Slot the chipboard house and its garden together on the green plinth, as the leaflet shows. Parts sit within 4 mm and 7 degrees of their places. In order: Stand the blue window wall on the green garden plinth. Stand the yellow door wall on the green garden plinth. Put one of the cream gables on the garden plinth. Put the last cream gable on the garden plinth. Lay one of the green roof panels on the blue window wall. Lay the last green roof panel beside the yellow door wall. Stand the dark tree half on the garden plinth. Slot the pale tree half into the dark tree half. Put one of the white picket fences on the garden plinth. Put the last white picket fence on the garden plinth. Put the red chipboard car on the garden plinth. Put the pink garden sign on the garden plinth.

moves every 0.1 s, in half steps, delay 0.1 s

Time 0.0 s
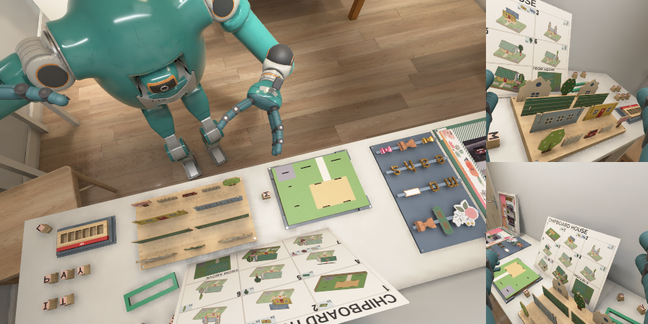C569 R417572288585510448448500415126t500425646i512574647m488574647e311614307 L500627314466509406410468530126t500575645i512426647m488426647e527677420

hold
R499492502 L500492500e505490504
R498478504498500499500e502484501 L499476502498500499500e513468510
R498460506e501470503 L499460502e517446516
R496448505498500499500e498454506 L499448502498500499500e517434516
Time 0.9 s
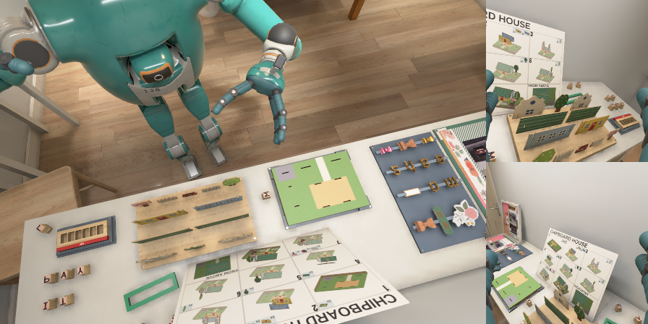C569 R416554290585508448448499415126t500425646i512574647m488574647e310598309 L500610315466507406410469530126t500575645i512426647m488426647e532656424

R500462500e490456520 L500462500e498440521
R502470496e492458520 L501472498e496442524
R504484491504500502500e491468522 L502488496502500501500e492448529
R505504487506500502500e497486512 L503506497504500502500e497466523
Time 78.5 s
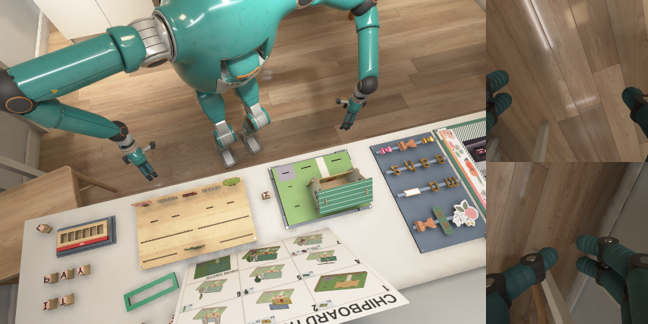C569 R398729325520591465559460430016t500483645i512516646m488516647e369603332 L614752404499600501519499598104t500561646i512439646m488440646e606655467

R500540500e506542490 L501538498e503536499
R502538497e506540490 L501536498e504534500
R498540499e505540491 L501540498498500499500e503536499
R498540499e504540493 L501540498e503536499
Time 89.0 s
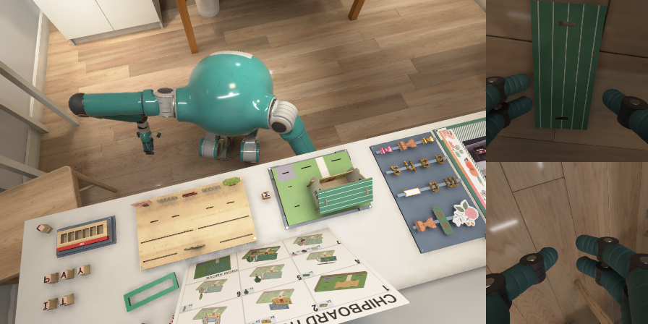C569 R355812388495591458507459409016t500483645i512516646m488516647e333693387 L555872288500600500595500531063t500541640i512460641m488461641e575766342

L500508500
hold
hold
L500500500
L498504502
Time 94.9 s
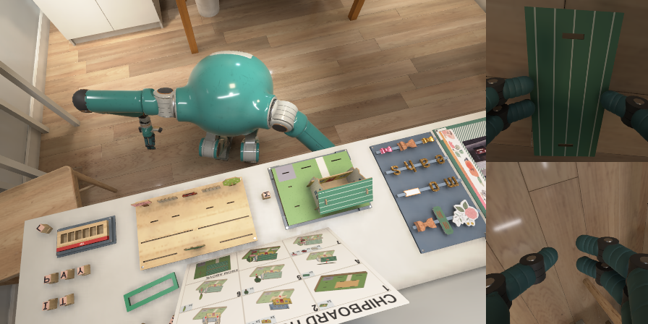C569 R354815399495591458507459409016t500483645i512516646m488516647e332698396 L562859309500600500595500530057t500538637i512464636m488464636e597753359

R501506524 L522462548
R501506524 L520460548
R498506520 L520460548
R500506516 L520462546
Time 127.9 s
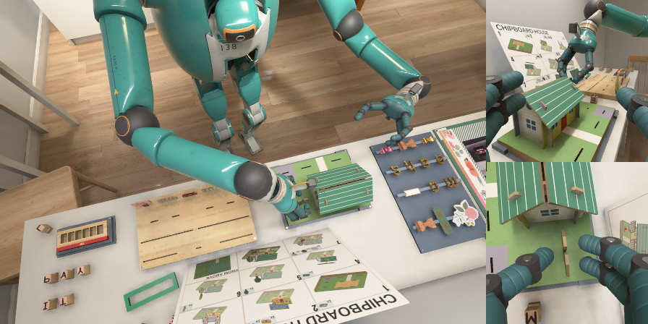C569 R532653282553585501516491402031t500475646i512523647m488523647e436616317 L583644327427485433432506573082t500554646i512454646m488455646e582647427

R449444500502500486500t500472500i500529500m500529500 L402486479509512481500t500491500i500512500m500512500
R425448502504500478500t500476500i500525500m500525500 L396486478509512481500t500491500i500512500m500512500e498504500
R408460503504500474500e388514516 L396490476511512482500t500491500i500512500m500512500
R398472501505500472500 L396492476511512482500t500491500i500512500m500512500
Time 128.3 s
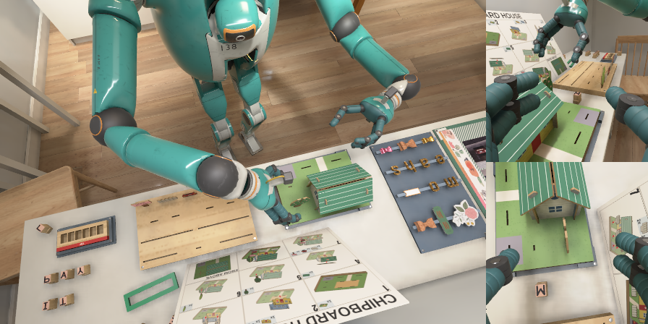C569 R519641282564577502514491401095t500443646i512555647m488555647e422616316 L561641323421501439439509579058t500544646i512468647m488469647e580648428

R396480501505500470500 L397492473509512481500t500488500i500512500m500512500
R394492502505500470500 L397502471511512484500t500488500i500510500m500510500
R392490502505500468500m500501500 L400506467511512484500t500488500i500505500m500505500
R392490502505500468500 L400510465511512482500t500488500i500504500m500503500
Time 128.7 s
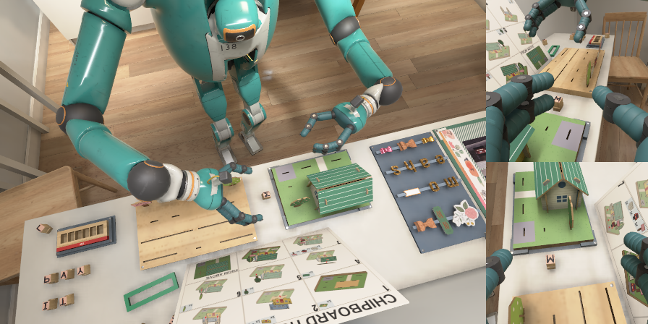C569 R494636283581558505512491401104t500439646i512560647m488560647e392623328 L535641316416518449450510586030t500529646i512482647m488482647e578646419

R392492502505500470500 L401514463511512482500t500491500i500501500m500501500
R392492502505500470500 L403518461511512482500t500497499i500504499m500504499
R394492500505500468500 L403518461509512481500t500497500i500501500m500501500
R396494503503500468500 L403518463509510481500t500498500i500501500m500501500
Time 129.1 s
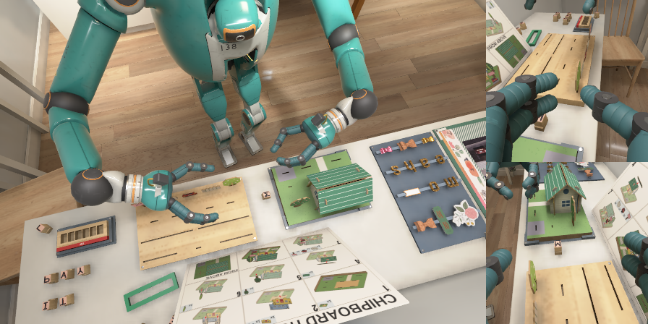C569 R473634283591541506510492401104t500439646i512560647m488560647e380627339 L516645309415532458458509590020t500521645i512484646m488484646e575643408

R394494502503500470500 L405520464511510484500t500494499i500503499m500502499
R394492502505500470500 L411522465509510483500t500499500i500501500m500500501
R396492503505498470500 L432532472506508487500t500497499i500502499m500502499
R398492503505498470500 L456542483505506493500t500500501i500498501m500499501
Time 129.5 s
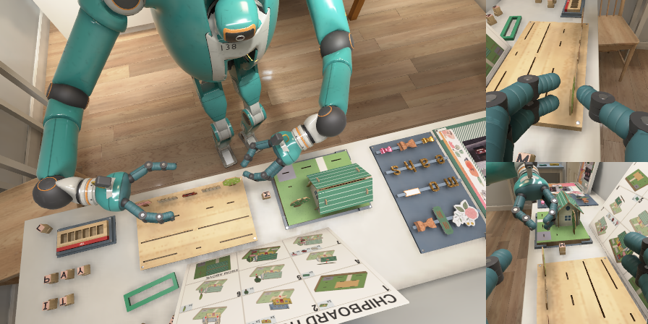C569 R446632284599515507509493401104t500439646i512560647m488560647e373634352 L494651301417546468468508594015t500518645i512486646m488485646e562635391

R404494502505500472500 L481544493503502496500m500499500
R415494502504500474500 L496540499
R439496502503500482500 L502536500i500499500
R463496502502500490500 L500526500
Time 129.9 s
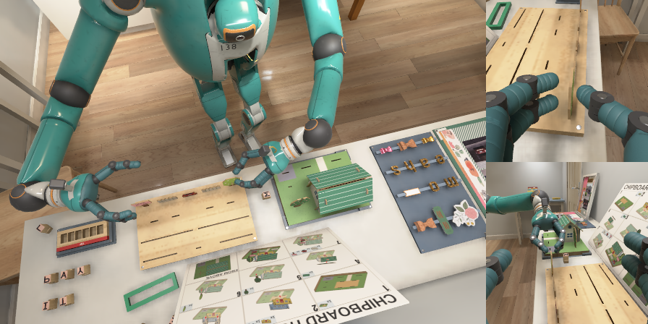C569 R429630284600498507507495400104t500439646i512560647m488560647e373635355 L491659300418548469469507595016t500518646i512484647m488485647e559636390

R484498499 L500514500
R496500499500498498500
hold
hold
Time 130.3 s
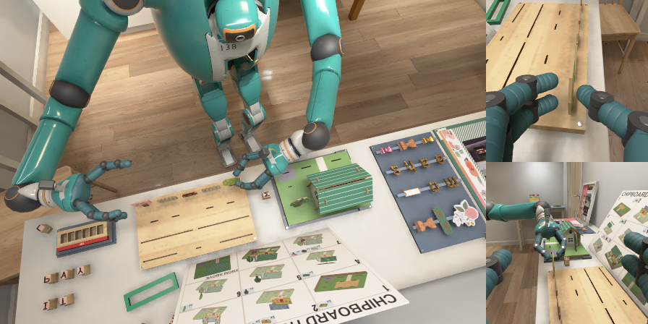C569 R426629284599494508508494400104t500439646i512560647m488560647e373635355 L491662300418548469469507595016t500518646i512484647m488484647e558637391

L498500502t500495500i500504500m500504500
L497500506t500494500i500505500m500505500
Lt500494500i500505500
Lt500494500i500505500m500505500
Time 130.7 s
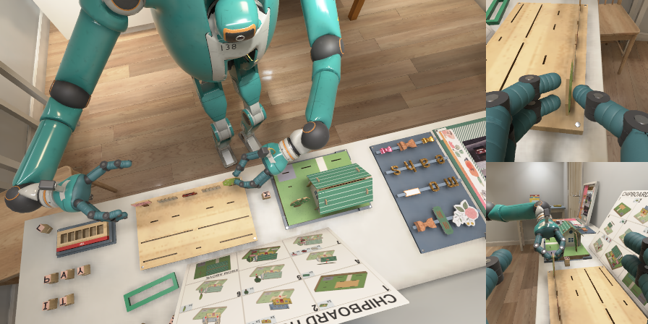C569 R426629284600494508508495400104t500439646i512560647m488560647e373635355 L491662301418548469469507595008t500513646i512487647m488488647e558637391

L500500500t500494500i500505500m500505500
Lt500494500i500505500m500505500
Lt500499500i500505500m500505500
L500498500t500493497i500505498m500505498
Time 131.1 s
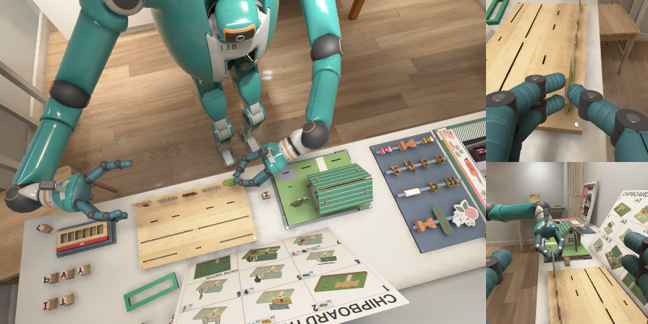C569 R426629284600494508508495400104t500439646i512560647m488560647e373635355 L491662301418548469469507595000t500508647i512491647m488491647e558638391

L500486500t500487493i500509495m500509495
L500472500t500481489i500512493m500512493
L502454498500498500500t500482490
L506442499500494500500i500513494m500513494e525484496
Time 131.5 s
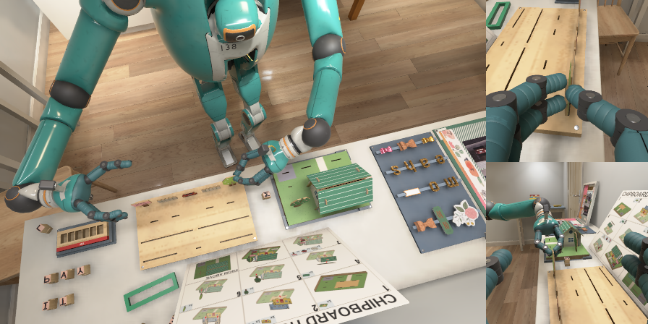C569 R426629284600494508508495400104t500439646i512560647m488560647e373635355 L491656300418548469468507594000t500507645i512492646m488492646e560636391

L515442496500482500500
L525450496500470500500
L529464495500466500500
L530474493500464500500
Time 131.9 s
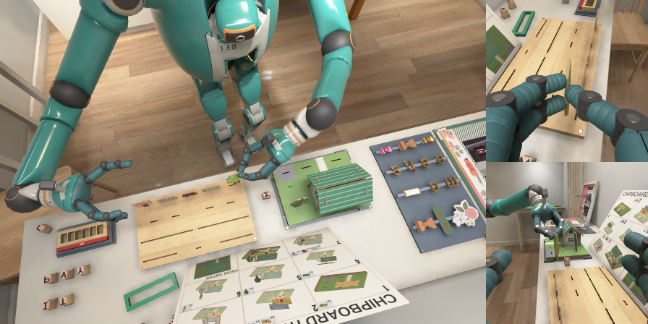C569 R426629284600494508508495400104t500439646i512560647m488560647e373635355 L496645299426548454451507587000t500507645i512492646m488492646e567635394

L530482493500462502500
L532486493500462502500
L532486493500462500500
L530484491500462500500
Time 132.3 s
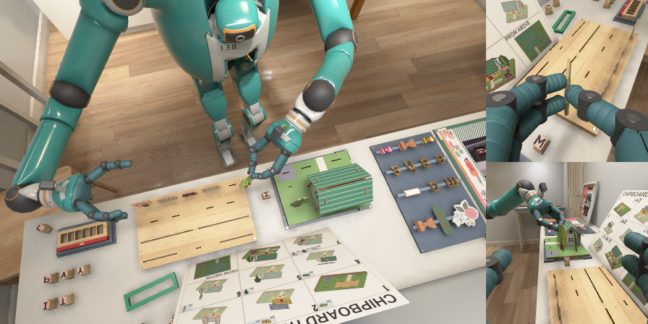C569 R426629284600494508508495400104t500439646i512560647m488560647e373635355 L503642297439548437431507572000t500507645i512492646m488492646e569638398

L530486491500464500500
L530486491500464500500
L530486491500462500500
L532486491500462500500
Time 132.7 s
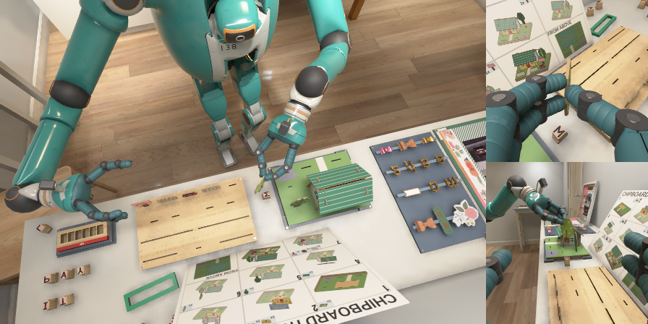C569 R426629284600494508508495400104t500439646i512560647m488560647e373635355 L510638295459548422414507550000t500507645i512492646m488492646e567642400

L532486491500462500500
L530488491500462500500
L530486491500462500500
L530484489500462500500
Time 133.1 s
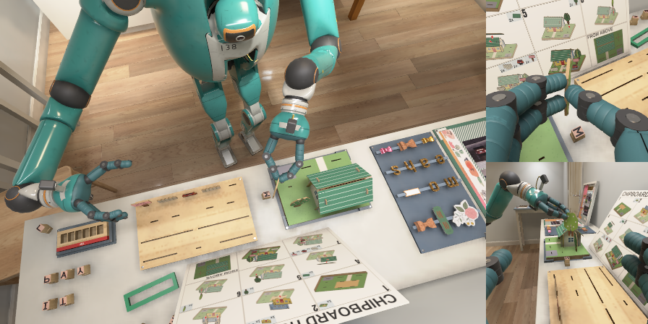C569 R426629284600494508508495400104t500439646i512560647m488560647e373635355 L518635293486548414402507520000t500507645i512492646m488492646e558645400

L530486489500462500500
L530486489500462498500e471494481
L530486491500462498500e471490479
L530490491500462500500e469490479
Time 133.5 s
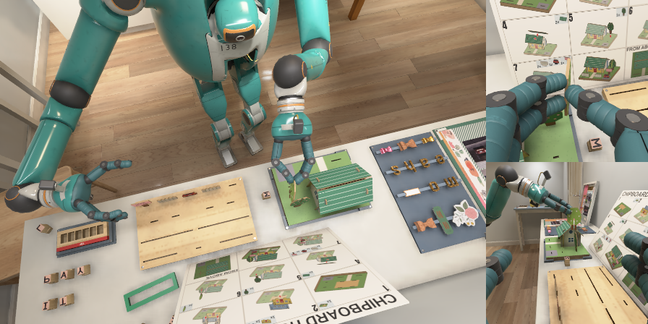C569 R426629284600494508508495400104t500439646i512560647m488560647e373635355 L525632291508548413400507495000t500507645i512492646m488492646e553645397

L528500489500462500500e468492483
L526510488500466500500
L517520493500478500500
L511526498500488500500
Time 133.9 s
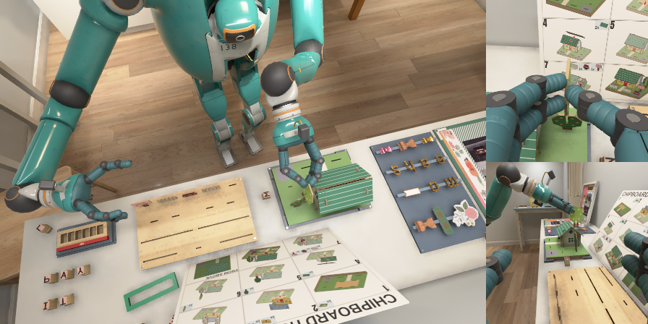C569 R426630284600494508508495400104t500439646i512560647m488560647e373635355 L531634288531548418405507468000t500507645i512492646m488492646e545643393

L504518501
L500506500
hold
hold
L496508501498504500500
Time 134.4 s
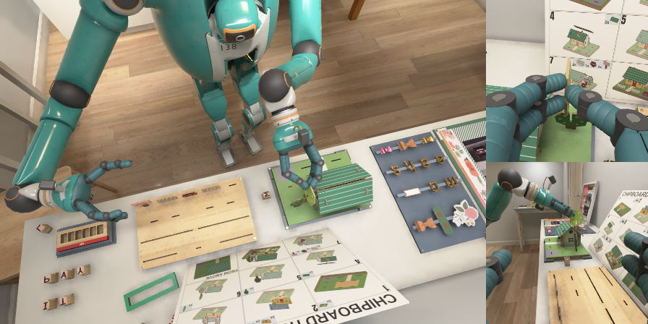C569 R426629284600494508508495400104t500439646i512560647m488560647e373635355 L532636288533548419406507466000t500507645i512492646m488492646e545644393

L493516505498506502500
L495524503
L498526502
L500528500
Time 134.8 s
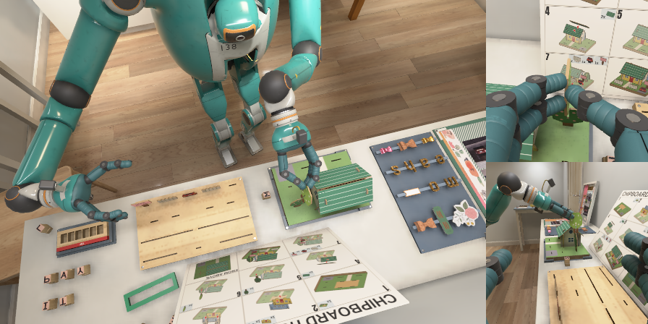C569 R426629284600494508508495400104t500439646i512560647m488560647e373635355 L531640289530548417405506469000t500507645i512492646m488492646e545647396

L500530500e507508509
L500530500
L502528500
L500528500
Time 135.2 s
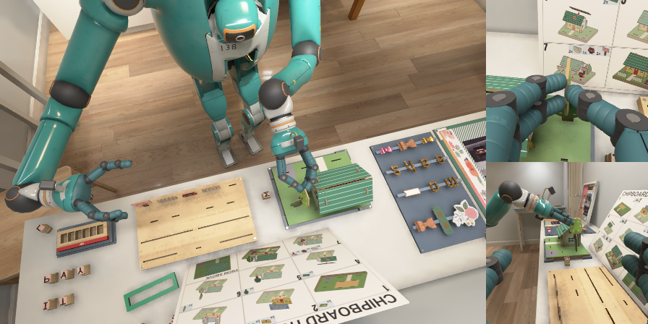C569 R426630284600494508508495400104t500439646i512560647m488560647e373635355 L531646289530548418405506469000t500507645i512492646m488492646e545649398

L500530498
L500528498
L500528498
L501528496
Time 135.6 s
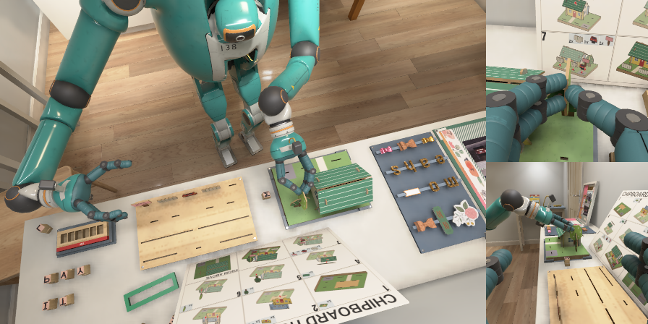C569 R426629284600494508508495400104t500439646i512560647m488560647e373635355 L531652289530548417405506469000t500507645i512492646m488492646e545650400

L501528496
L500526498
L502522498e505502505
hold
